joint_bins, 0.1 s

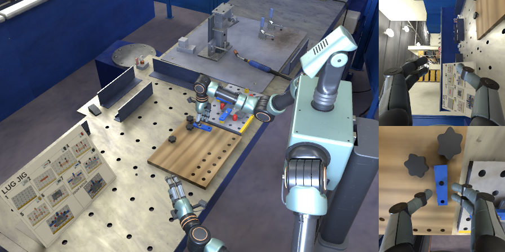R joints 28 20 77 18 -105 96, 549 -384 50, 0 0 -100, -18 -98 0, 37, tips 0 -27 145, 12 27 146, -12 26 146. L joints -15 42 117 125 -32 -85, 500 200 256, 65 -76 2, 5 2 -100, 55, tips 0 37 145, 12 -35 146, -12 -35 146. Torso joints 927. Base. Camera 168 953 1283, 24 -70 -67, -96 -29 -3

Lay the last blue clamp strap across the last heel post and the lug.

128 128 126 127 130 128 75 128 128 128 128 128 128 128 128 128 128 128 128 128 128 128 112 128 128 128 128 128 128 128 128 128 128 128 128 128
